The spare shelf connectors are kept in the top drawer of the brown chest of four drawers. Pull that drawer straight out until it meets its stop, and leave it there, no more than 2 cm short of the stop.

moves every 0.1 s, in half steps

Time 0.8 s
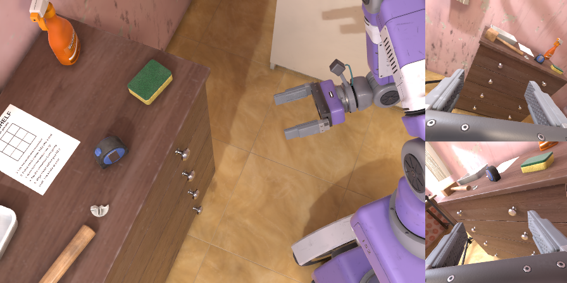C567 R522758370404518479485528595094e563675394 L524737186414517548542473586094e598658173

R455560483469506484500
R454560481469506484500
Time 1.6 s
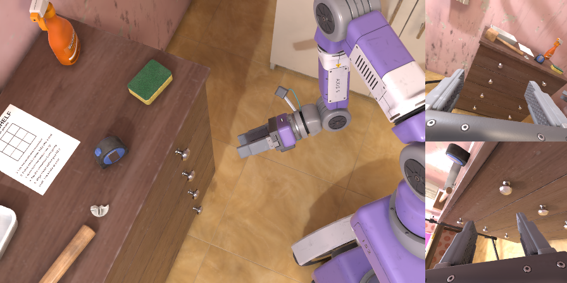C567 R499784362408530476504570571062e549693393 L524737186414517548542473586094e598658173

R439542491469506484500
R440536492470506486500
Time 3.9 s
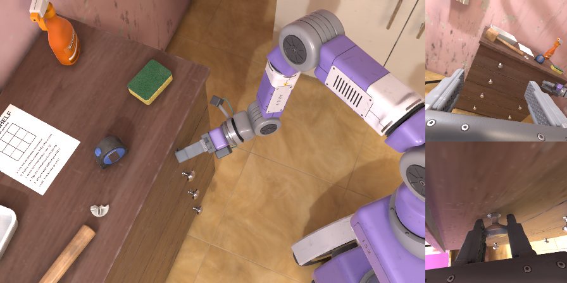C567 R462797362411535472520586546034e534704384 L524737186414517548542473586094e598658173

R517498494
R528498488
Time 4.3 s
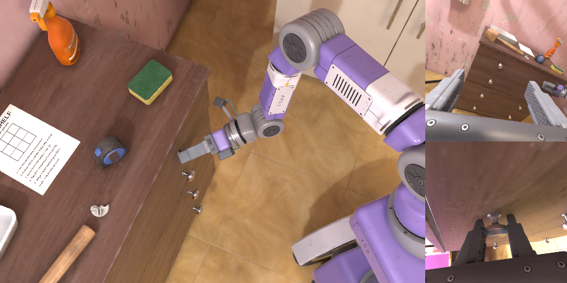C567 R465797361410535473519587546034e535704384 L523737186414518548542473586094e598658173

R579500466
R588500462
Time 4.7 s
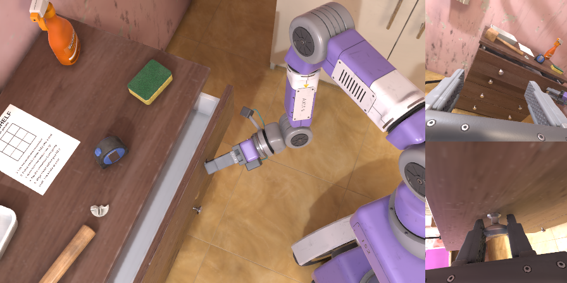C567 R480797354411535472520586546034e539704388 L523737186414518548542473586094e598658173

R602500457
R600500458
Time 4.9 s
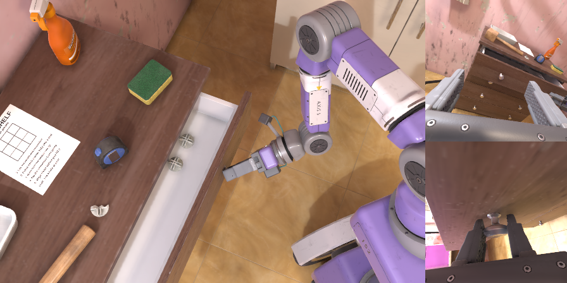C567 R492797349411535472520586546034e543706390 L524737186414517548542473586094e598658173

R598500459
R598500459
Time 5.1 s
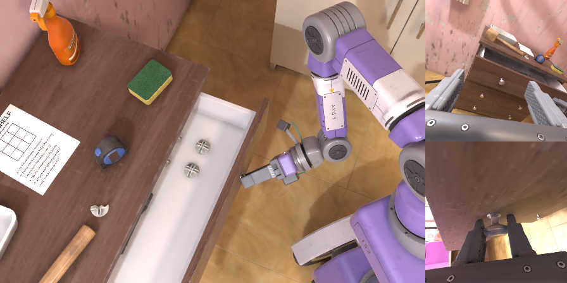C567 R505797343411535472520586546034e547709391 L523737186414518548542473586094e598658173

R598500459
R598500459
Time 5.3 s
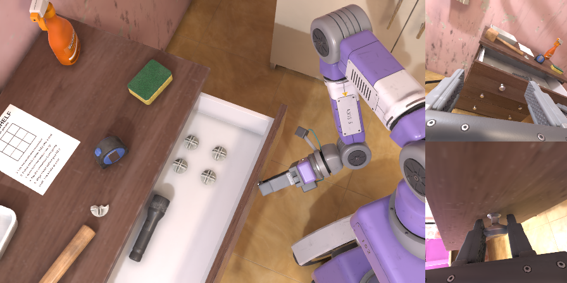C567 R516797339411535472520586546034e551714393 L524737186414518548542473586094e598658173

R596500460
R588500462
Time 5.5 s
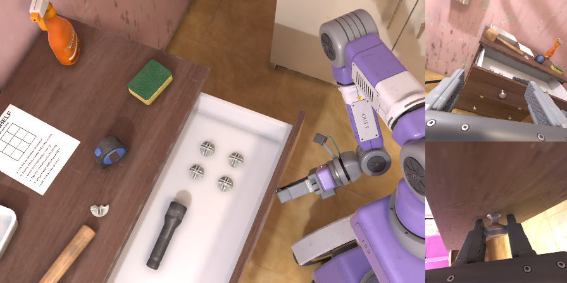C567 R524797335411535472520587546034e556720394 L524737186414518548542473586094e598658173

R578500467
R561500474
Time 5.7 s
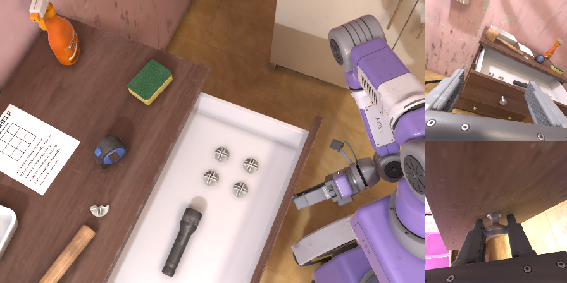C567 R535797330411535472519587546034e561725394 L524737186414517548542473586094e598658173

R546500481
R533500485
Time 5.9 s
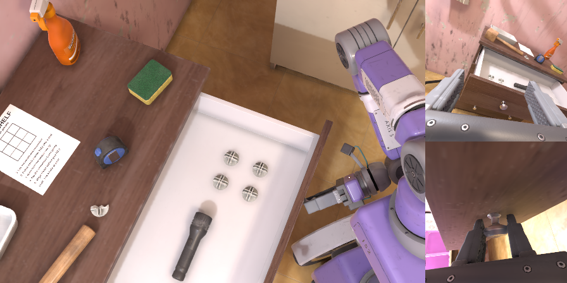C567 R540797328411535472519587546034e565728394 L524737186414517548542473586094e598658173

R524500490
R519500493
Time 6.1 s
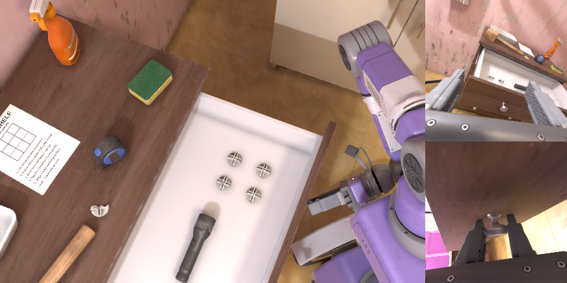C567 R541797328410535473519587546034e566729394 L523737186414518548542473586094e598658173

hold
hold
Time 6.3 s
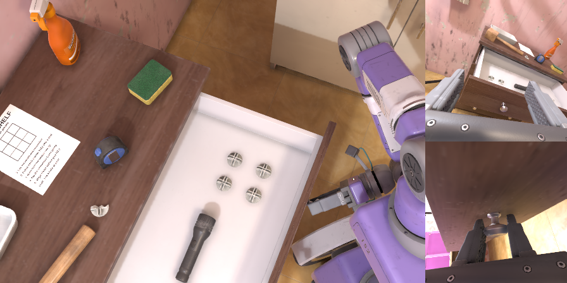C567 R541797328410535473520587546034e566729394 L523737186414518548542473586094e598658173

hold
R519500493499498498520
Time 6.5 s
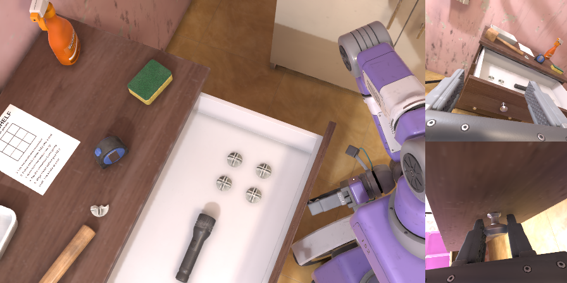C567 R541797328410534473519587546034e566729394 L523737186414518548542473586094e598658173

hold
R517500494501496497500
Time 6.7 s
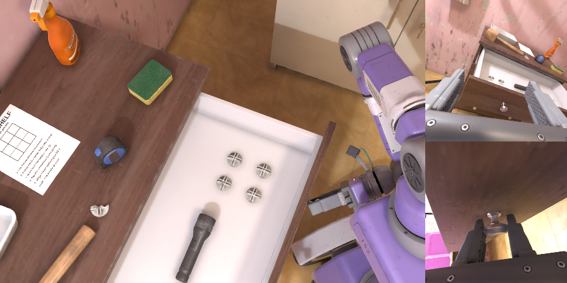C567 R541797328410534473520587545034e567730394 L523737186414518548542473586094e598658173

hold
hold
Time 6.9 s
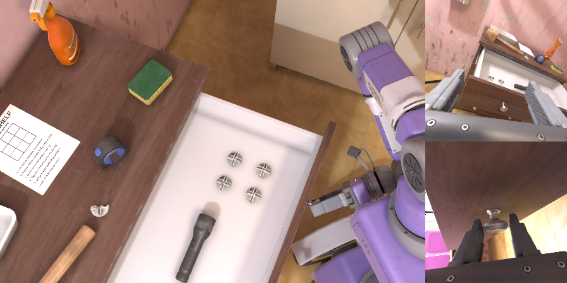C567 R543797327411535472520587546048e567730394 L524737186414517548542473586094e598658173

R502500499
R501500502500500500540
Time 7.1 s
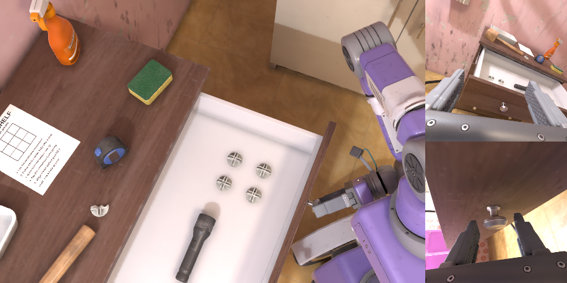C567 R544797327411535472520587546054e567730394 L524737186414517548542473586094e598658173

R521490510
R546480519
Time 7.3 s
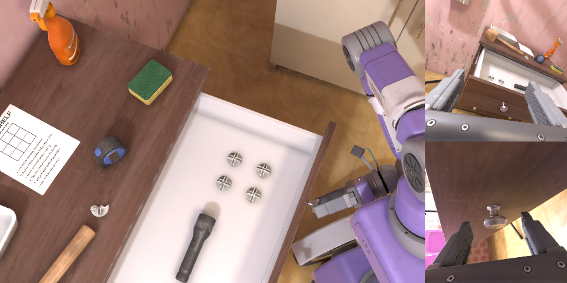C567 R546796327411535472520587546082e569729395 L524737186414517548542473586094e598658173

R569470530
R583464534
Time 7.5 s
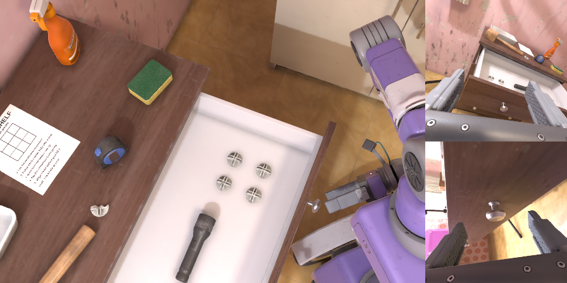C567 R553793331411535472520587546094e573726396 L524737186414517548542473586094e598658173

R577464532
R563472526
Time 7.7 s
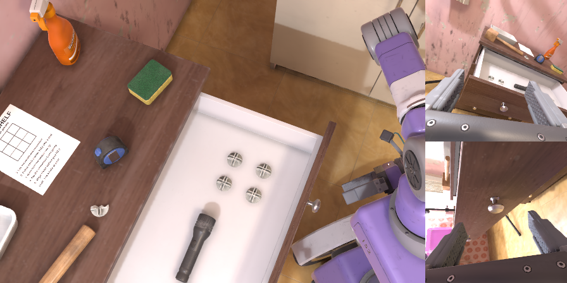C567 R562789334411535472520587546094e578723398 L524737186414517548542473586094e598658173

R534484514
R509496504
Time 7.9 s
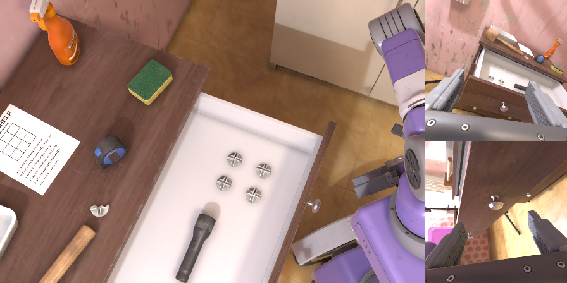C567 R567787336411535472520587546094e581721398 L524737186414517548542473586094e598658173

hold
hold
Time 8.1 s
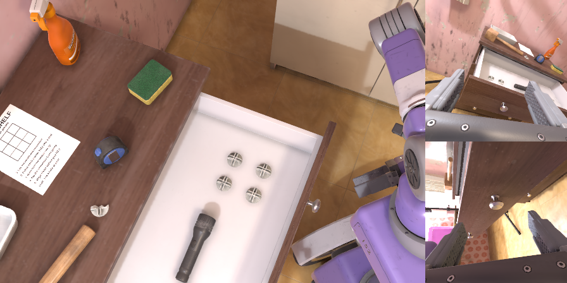C567 R567787336411535472520587546094e581721398 L524737186414517548542473586094e598658173

hold
hold
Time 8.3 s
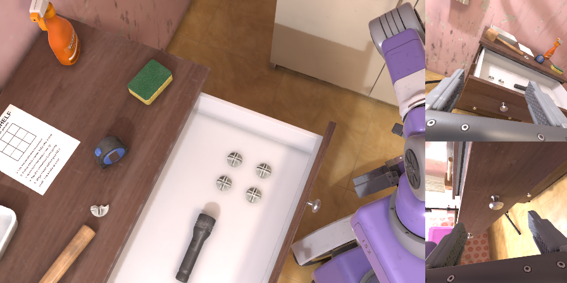C567 R567787336411535472520587546094e581721398 L524737186414517548542473586094e598658173

hold
hold
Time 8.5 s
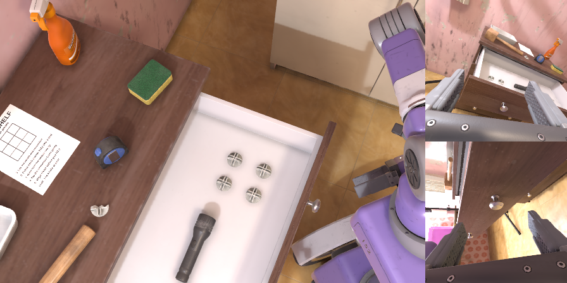C567 R567787336411535472520587546094e581721398 L524737186414517548542473586094e598658173

hold
hold
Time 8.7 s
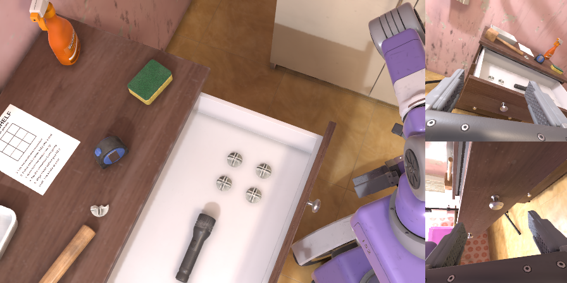C567 R567787336411535472520587546094e581721398 L524737186414517548542473586094e598658173

done
